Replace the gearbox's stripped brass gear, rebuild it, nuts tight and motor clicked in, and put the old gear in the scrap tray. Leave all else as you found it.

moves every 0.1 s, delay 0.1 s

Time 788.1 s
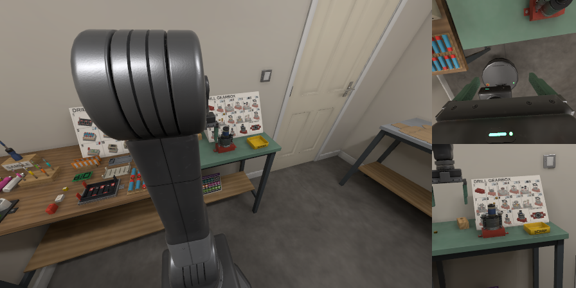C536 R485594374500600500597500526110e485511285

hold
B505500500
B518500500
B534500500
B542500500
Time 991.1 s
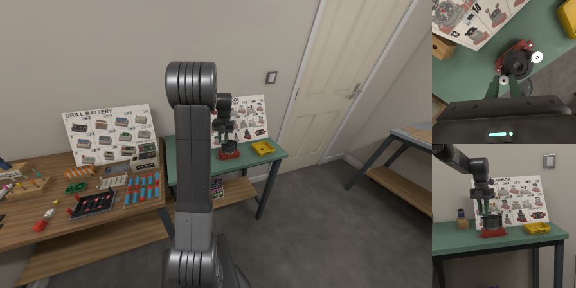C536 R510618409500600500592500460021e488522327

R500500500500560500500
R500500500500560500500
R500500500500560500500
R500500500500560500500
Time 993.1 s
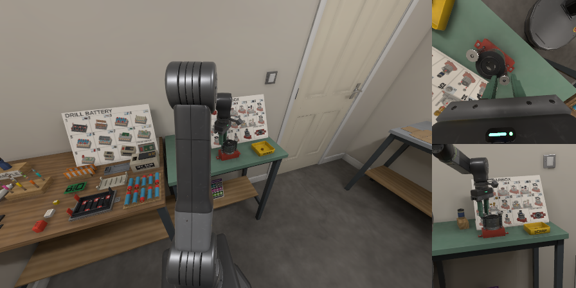C536 R509618409500600500461500408030e488522327

R500499499500443500500
R499499499500443500500
R500499499500443500500
R500499499500442500500
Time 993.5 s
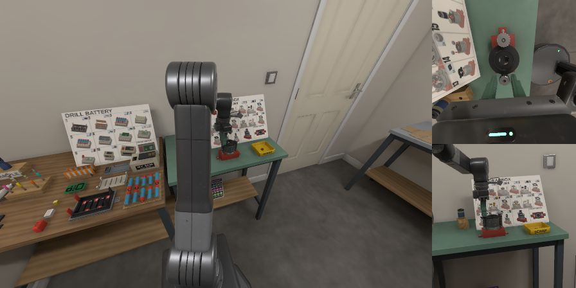C536 R510618409500600500543500410030e488522327

R500499499500442500500
R499499498500443500500
R499499498501443500500
R500499499501443500500
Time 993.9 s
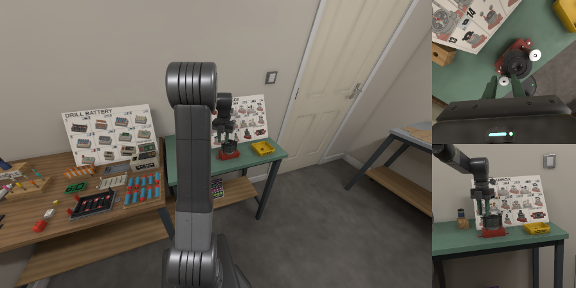C536 R510618409500600500596500472030e488522327

R500499499500443499500
R500499499500443499500
R499499499500442500500
R500499499500442500500
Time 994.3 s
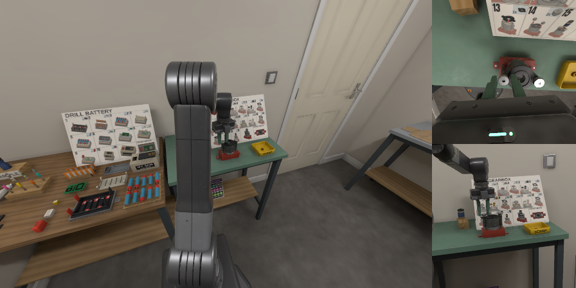C536 R510618409500600500585500553030e488522326

R500499499500443500500
R500499499500443500500
R499499499500443500500
R499499499500443500500
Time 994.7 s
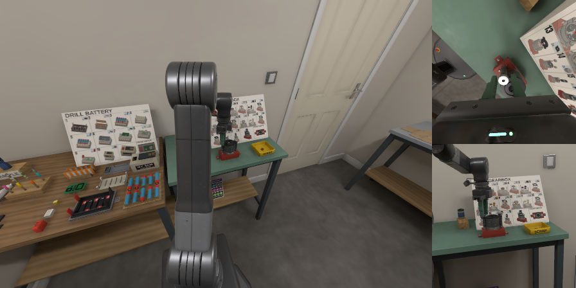C536 R510618409500600500516500599030e488522327

R500499498501442500500
R500499498501442500500
R500499499500447500470
R499500499500466500500
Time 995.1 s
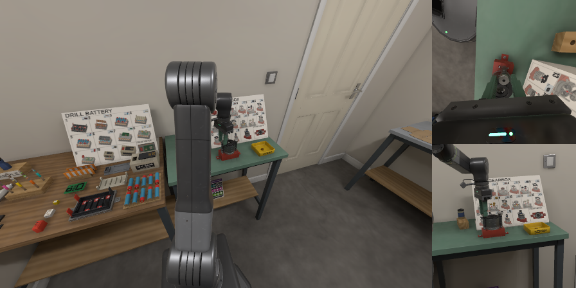C536 R510618409500600500437500577030e488522326

hold
R500499499
hold
hold
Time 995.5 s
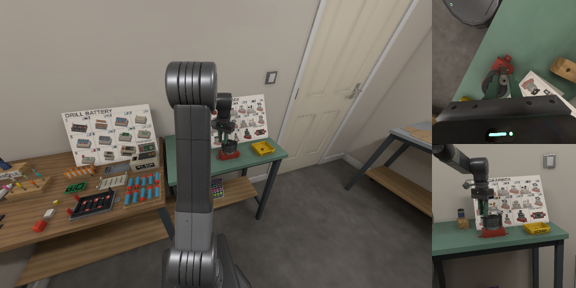C536 R509618409500600500416500555022e488522327

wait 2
R500499499500523500500
R500499499500547500500
R500499499500557500500
R500499499500557500500
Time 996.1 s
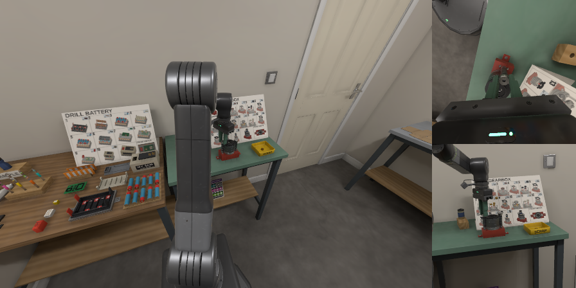C536 R510618409500600500439500579021e488522327

R500499499500557500500
R499499499500557500500
R499499499500557500500
R500499499500558500500
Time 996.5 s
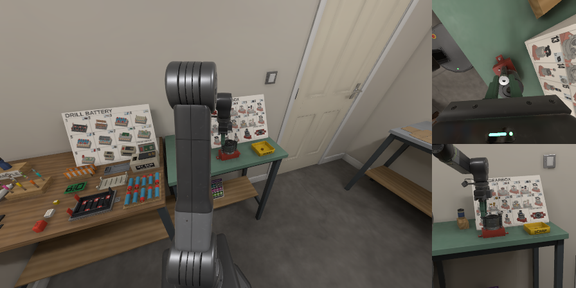C536 R510618409500600500519500598021e488522326

R500499500500558500500
R500499500500557500500
R500499500500557500500
R500499500500558500500
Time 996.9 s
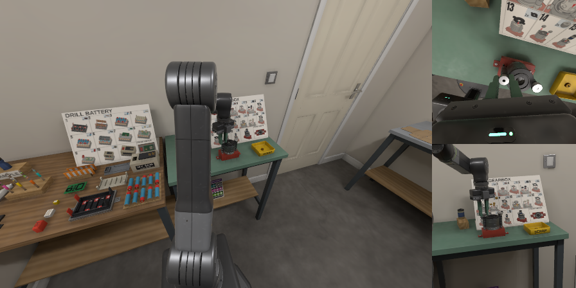C536 R510618409500600500586500551021e488522327

R500499500500558500500
R500499500501557500500
R500499500501557500500
R500499500500557500500
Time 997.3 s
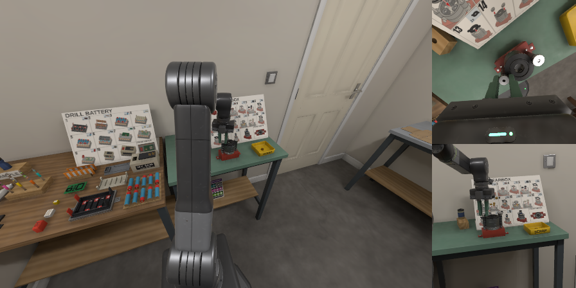C536 R510618409500600500595500470021e488522327

R500499500500558500500
R500499500501558500500
R500499499501557500500
R500499499501557500500
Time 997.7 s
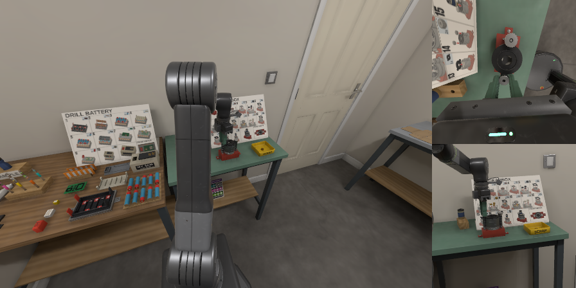C536 R510618409500600500540500408021e488522327

R500499500501558500500
R500499500500558500500
R500499499500557500500
R500499499501557500500
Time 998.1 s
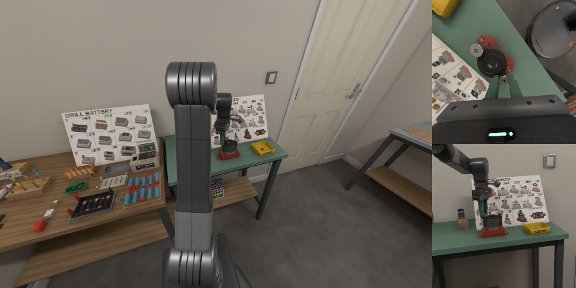C536 R509618409500600499458499409021e488522327

R500499499501557500500
R500499499500554500510
R500499499500534500509
R500499499500513500500
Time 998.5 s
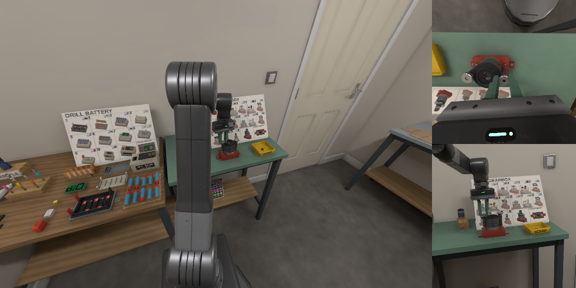C536 R510618409500600500405500469021e488522327

hold
hold
hold
R499499499500496500500
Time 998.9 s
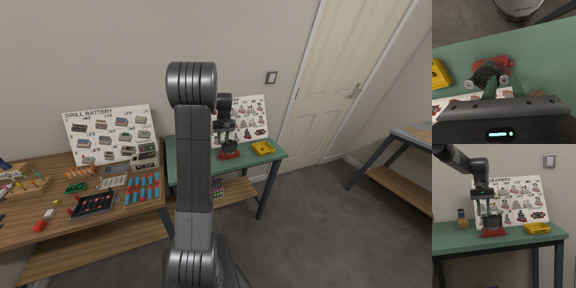C536 R510618409500600500402500480030e488522327

R499499499501476500500
R500499499501455500500
R500499499500445500500
R500499499500443499500
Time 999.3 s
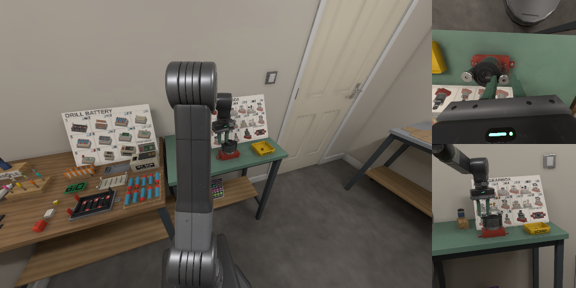C536 R510618409500600500414500449030e488522326

R499499499500443500500
R499499498500443500500
R500499499500442500500
R500499499500442500500
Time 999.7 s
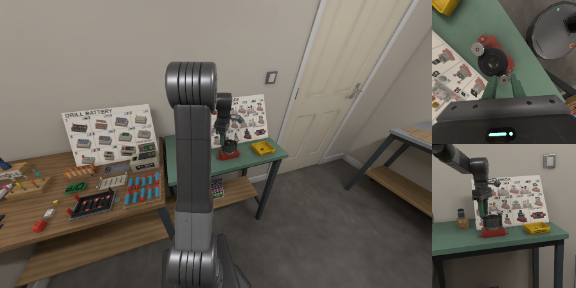C536 R509618409500600500481500402030e488522327

R500499499500443500500
R500499499500443500500
R500499499500443500500
R500499499500443500500
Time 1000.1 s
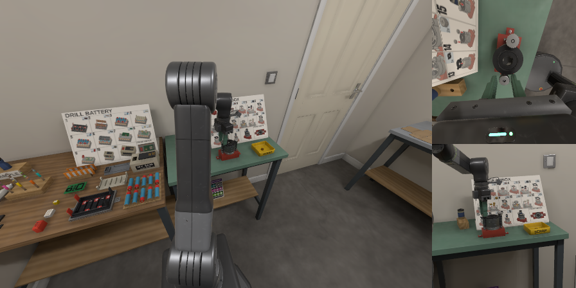C536 R510618409500600500561500421030e488522327

R499499499500442500500
R499499498500442500500
R500499498500443500500
R500499499501443500500
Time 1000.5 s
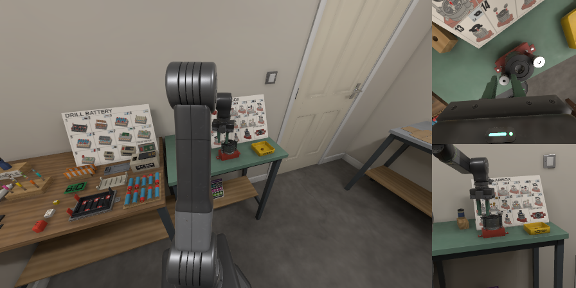C536 R509618409500600500600500493030e488522327

R500499499501443500500
R499499499500443500500
R500499499500442500500
R500499499500442500500
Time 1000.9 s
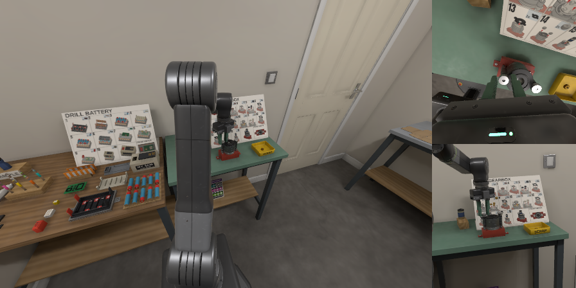C536 R510618409500600500572500570030e488522326

R500499499500443499500
R499499499500443499500
R499500499500443500500
R500499499500443500500
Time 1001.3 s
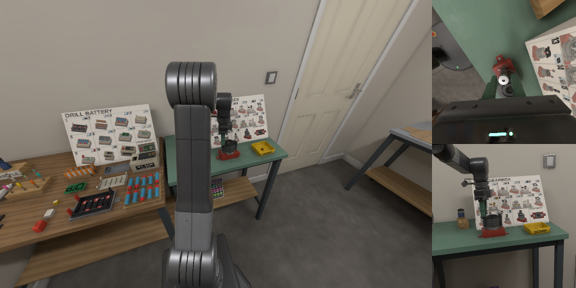C536 R510618409500600500495500600030e488522327

R500499499501442500500
R500499499501446500470
R500499498500466500500
hold
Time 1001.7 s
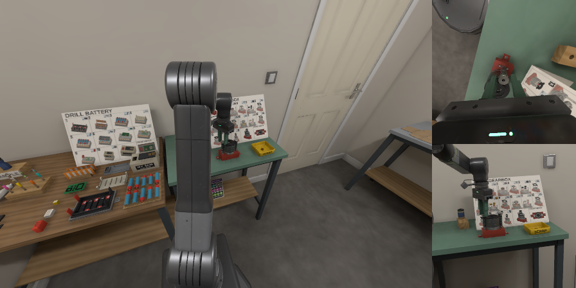C536 R510618409500600500423500564030e488522326

R499499499500498500500
hold
hold
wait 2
R500499499500524500500
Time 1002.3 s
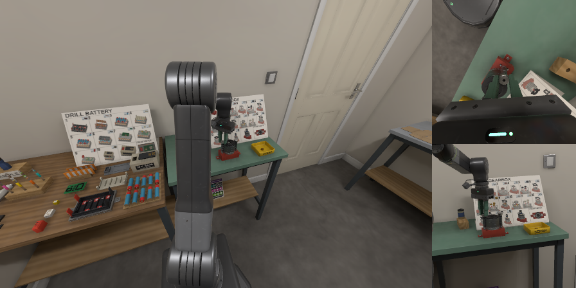C536 R510618409500600500416500555021e488522327

R500499499500547500500
R499499499500557500500
R499499499500557500500
R499499499500557500500
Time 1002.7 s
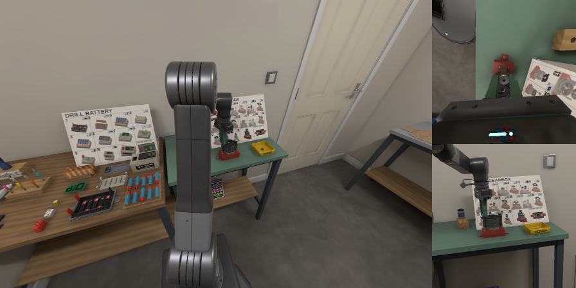C536 R510618409500600500457500590021e488522327

R499499499500557500500
R499499499500558500500
R499499500500558500500
R499499500500557500500
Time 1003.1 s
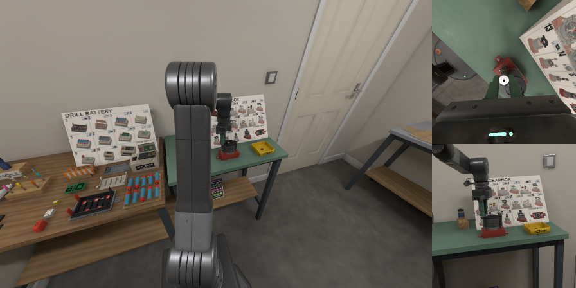C536 R510618409500600500539500592021e488522327

R499499500501557500500
R499499500501557500500
R500499500500558500500
R500499500500558500500
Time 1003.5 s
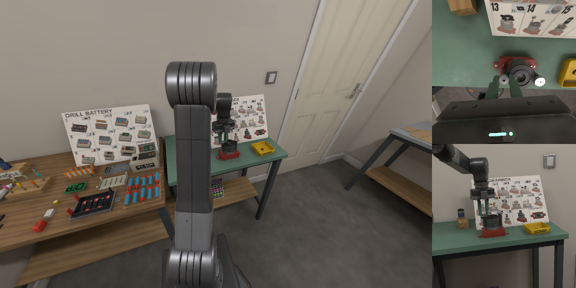C536 R509618409500600500595500532021e488522327

R500499500501557500500
R500499500501557500500
R500499500500557500500
R500499500500558500500
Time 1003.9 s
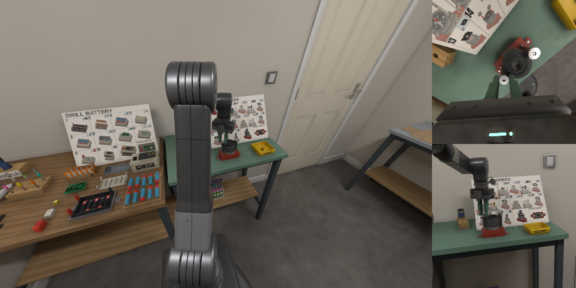C536 R510618409500600500587500450021e488522327

R500499500500558500500
R500499500500557500500
R500499500500557500500
R500499499500558500500
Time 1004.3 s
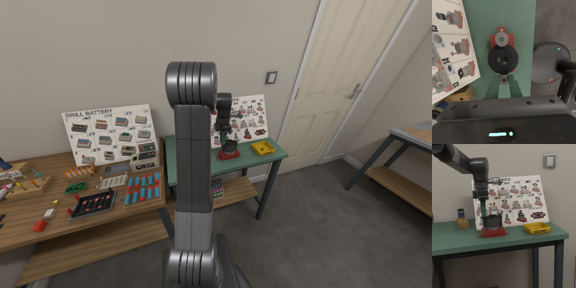C536 R509618409500600500520500402021e488522327

R500499499500558500500
R500499499500557500500
R500499499500557500500
R500499499500557500500
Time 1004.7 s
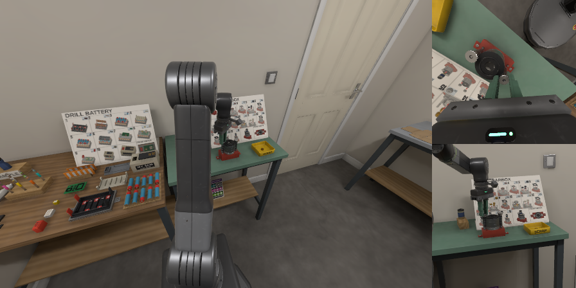C536 R509618409500600500440500420021e488522326

R500499499500554500510
R500499499500534500509
R500499499500513500500
hold
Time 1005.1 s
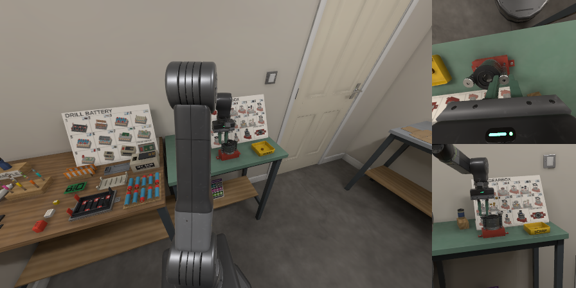C536 R509618409500600500402500478021e488522327

hold
hold
R500500499500496500500
R500499499500476500500
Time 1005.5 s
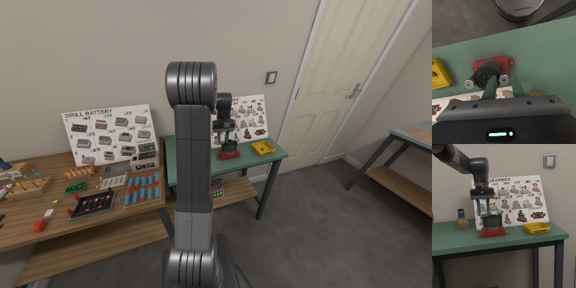C536 R510618409500600500402500480030e488522327

R499499499500455500500
R499499498500445500500
R500499498500443500500
R500499499500443500500
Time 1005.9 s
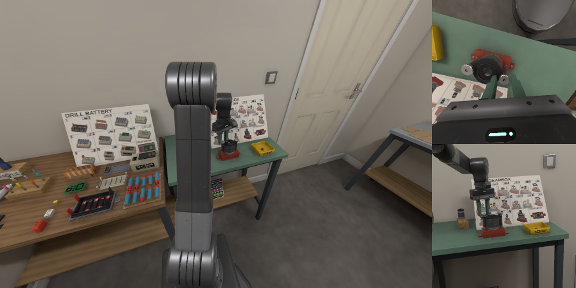C536 R509618409500600500427500432030e488522327

R500499499500443500500
R499499499500442500500
R499499499500442500500
R500499499500443500500
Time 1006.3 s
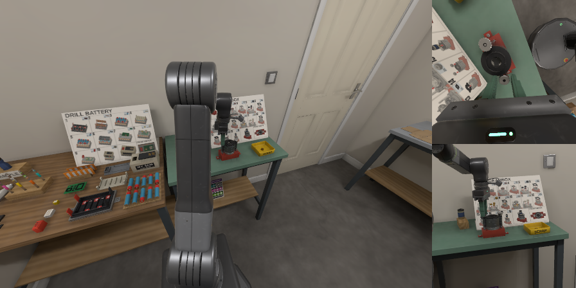C536 R510618409500600500502500400030e488522327

R500499499500443500500
R500499499500443500500
R499499499500442500500
R500499498500442500500
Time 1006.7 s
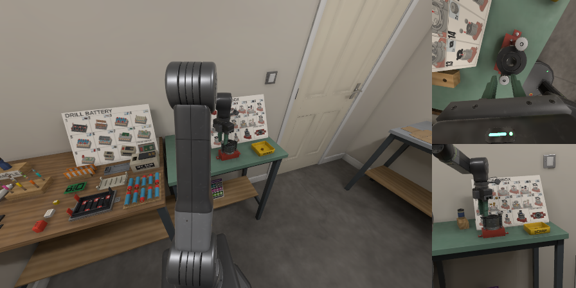C536 R510618409500600500576500435030e488522327

R500499498500443500500
R500499499500443500500
R499499499500443500500
R499499499500443500500
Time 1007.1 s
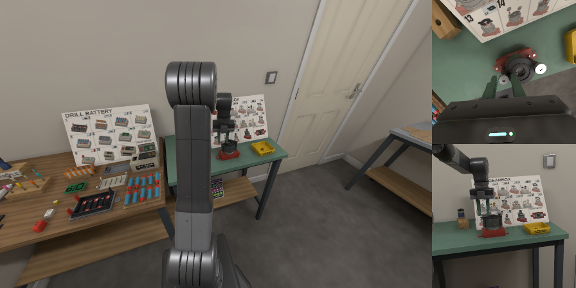C536 R510618409500600500599500514030e488522327

R500499499500442500500
R500499499500442500500
R500500499500443500500
R499499499501443500500
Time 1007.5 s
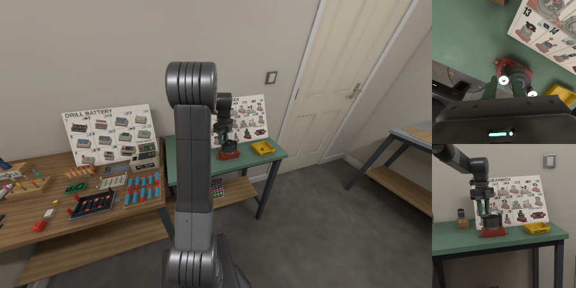C536 R510618409500600500555500584030e488522327

R499499499501443500500
R500499498500443500500
R500499498500442500500
R500499499500442500500
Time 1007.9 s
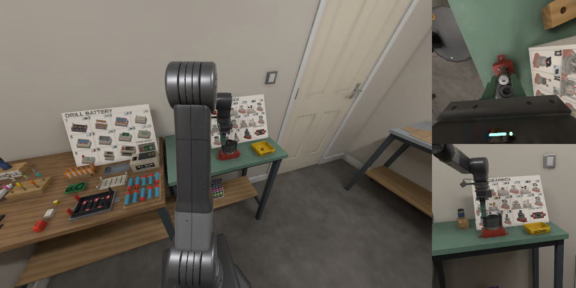C536 R509618409500600500474500597030e488522327

R500499499500447500470
R500499499500466500500
hold
R499499499501498500500
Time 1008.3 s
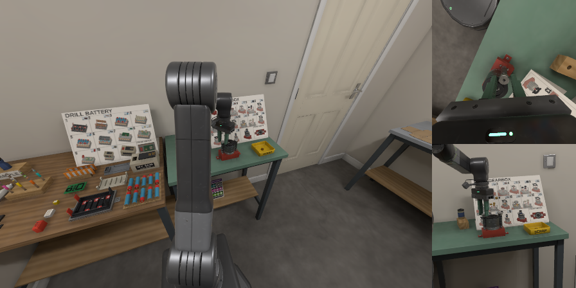C536 R510618409500600499417500556030e488522327

hold
hold
hold
hold
R500500499500524500500
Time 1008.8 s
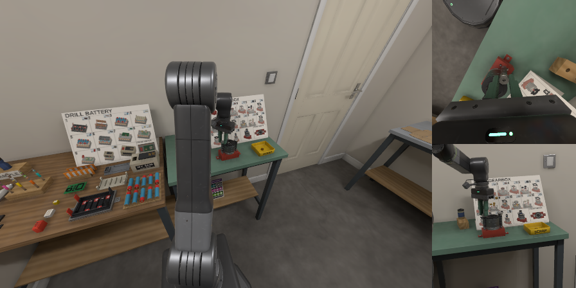C536 R509618409500600500416500555021e488522326

R500500499500547500500
R499500499500557500500
R499500499500557500500
R499500499500557500500
